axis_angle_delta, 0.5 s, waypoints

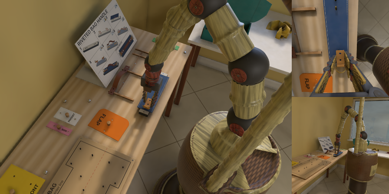R 461 20 68, -1 0 -100, -92 -39 0, 29. Base. Camera -32 624 1172, 38 -45 -81, -69 -72 7

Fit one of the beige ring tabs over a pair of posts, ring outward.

position: 0.7 -0.3 -0.8; rotation: -0.30 -0.95 0.00 0.4; gripper: 1.8
base: 0.0 0.0 0.0
